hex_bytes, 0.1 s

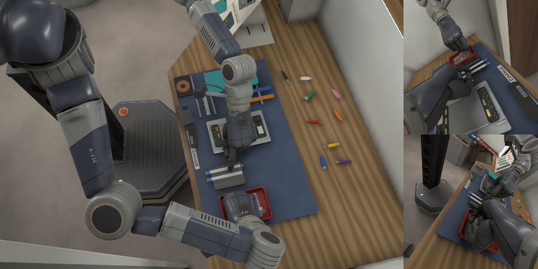R 41 892 132, -9 100 -2, -18 0 98, 0, tips 18 35 106, 19 53 107, 7 44 66, -10 42 59, -22 40 54. L 45 900 318, -14 98 -11, -22 8 97, 0, tips 33 -78 95, 29 -110 122, 5 -40 64, -10 -37 59, -22 -37 54. Base. Camera 920, -3 93 37, 100 4 0

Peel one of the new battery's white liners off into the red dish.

800800800800800800F628007EC7FF80181A7FF800800800800800800800800800800800800800800800FFF800800800800800800800800800800800800800800800800800800
